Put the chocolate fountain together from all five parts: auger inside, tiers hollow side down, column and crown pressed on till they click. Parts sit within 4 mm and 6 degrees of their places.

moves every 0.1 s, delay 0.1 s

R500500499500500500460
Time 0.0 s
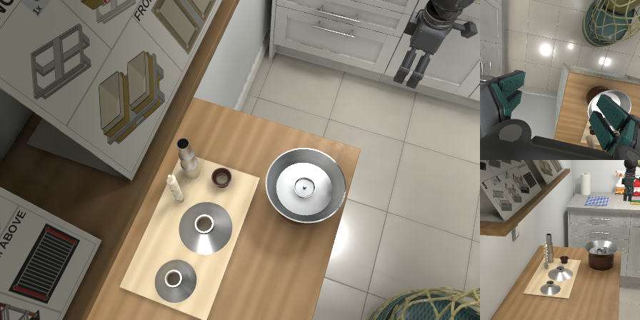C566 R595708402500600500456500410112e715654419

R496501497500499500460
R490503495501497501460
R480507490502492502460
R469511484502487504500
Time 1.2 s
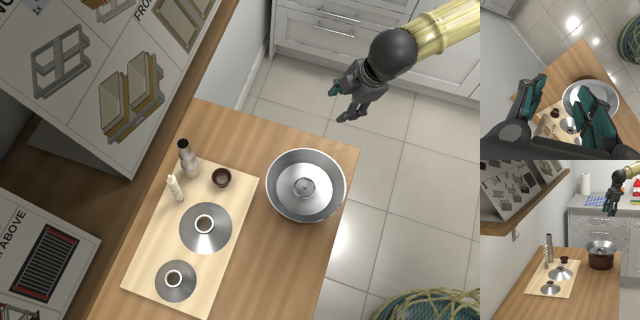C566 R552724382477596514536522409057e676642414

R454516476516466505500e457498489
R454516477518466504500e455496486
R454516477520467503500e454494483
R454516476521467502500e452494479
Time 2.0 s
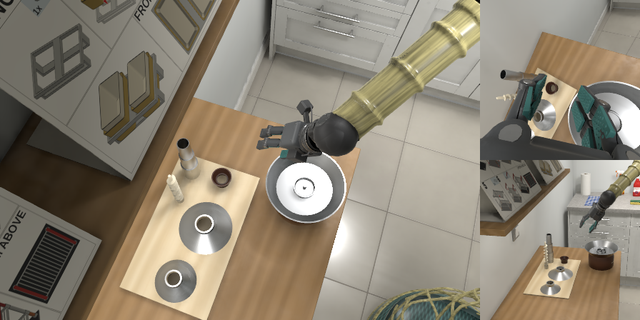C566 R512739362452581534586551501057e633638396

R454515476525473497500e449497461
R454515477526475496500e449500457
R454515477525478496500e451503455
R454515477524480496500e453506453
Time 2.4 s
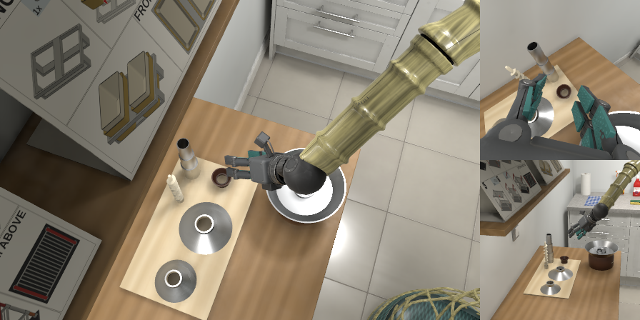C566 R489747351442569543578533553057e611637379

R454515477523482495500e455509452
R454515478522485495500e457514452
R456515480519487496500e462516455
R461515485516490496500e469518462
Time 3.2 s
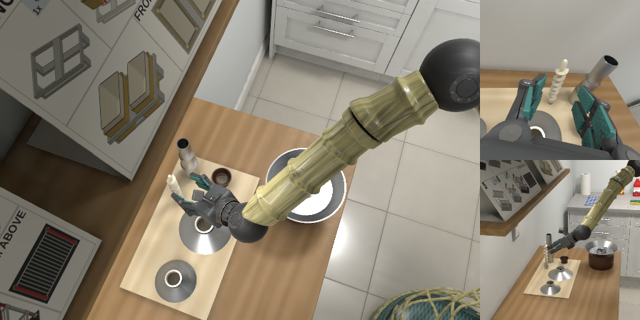C566 R463758341436558551562500578057e585648351

R499499501
hold
hold
R498502501
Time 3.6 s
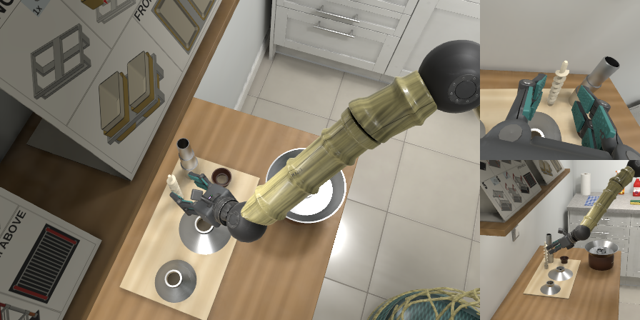C566 R462758342436557551562500579057e585648351

R494505502
R487512505
R481518509e490523499
R478520512e489527500
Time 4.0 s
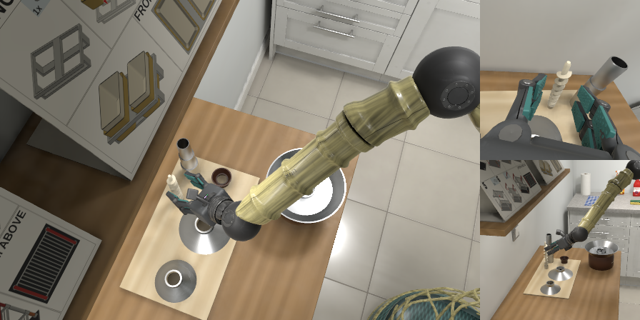C566 R456764345436558551562500578057e582655351

R479519514e490526500
R483515513
R488510509
R493505505
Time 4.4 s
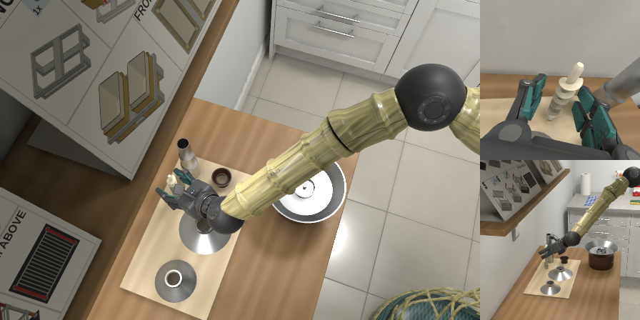C566 R450770350436558551562500578057e578664350

hold
hold
R500500500500500500460
R500500500500500500460
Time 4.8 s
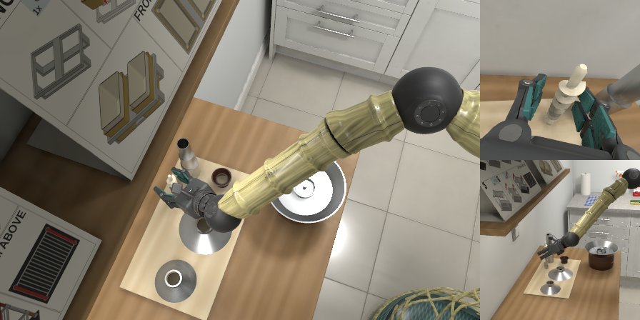C566 R449771350436558551562500578056e578664350

R500500499500500500460
R500499499500500500460
hold
hold
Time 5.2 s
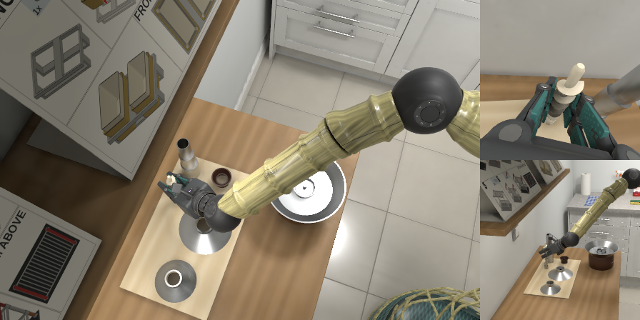C566 R449771350436558551562500578023e578664350

hold
R500500500
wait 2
R500498499
R500493499
R501485499
R506476500e509482506
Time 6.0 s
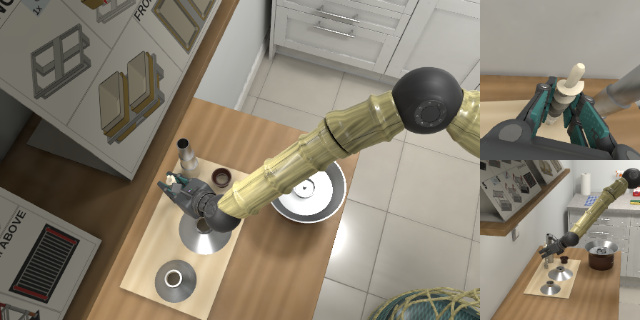C566 R449769350436558551562500579023e579662350

R513469500e513475510
R526466501e520465513
R537467501e525460515
R544470501e528460517
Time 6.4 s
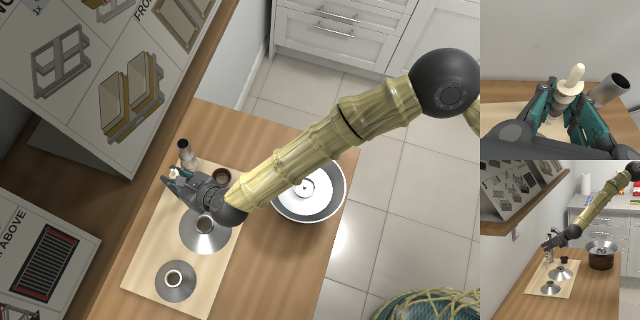C566 R457756350435557550562500579023e587648355

R547473501e529462516
R549476502e530465516
R549479502e531468515
R550480502e532470515
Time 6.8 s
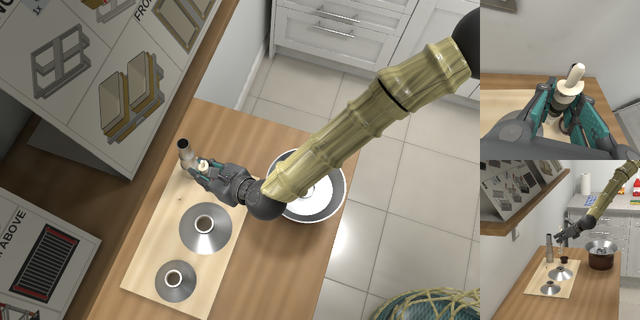C566 R477744350435557550562500579023e601632362

R551482501e532472514
R552483501e532474514
R552486501500501500500e532477514
R552488501e532480513
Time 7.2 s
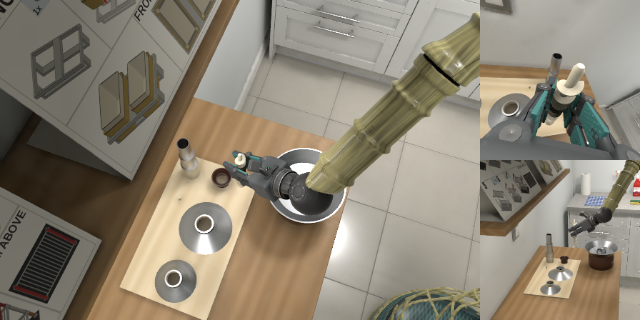C566 R503736350435557551562500579023e615621369

R552491501e532482513
R554495501500501499500e531485513
R553499501e528489513
R545506500e520495512
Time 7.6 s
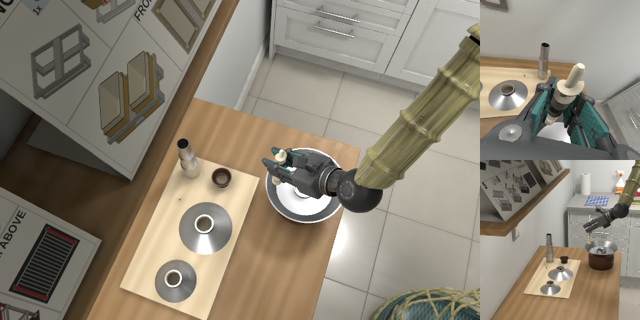C566 R523733350435557551562500579023e629614374

R535512500e510501509
R519515500e500505506
R506514500
R501509499
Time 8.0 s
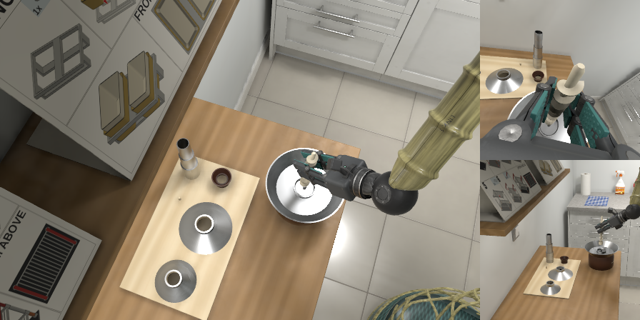C566 R535738350436557551562500578023e630616377

hold
hold
hold
R500503502
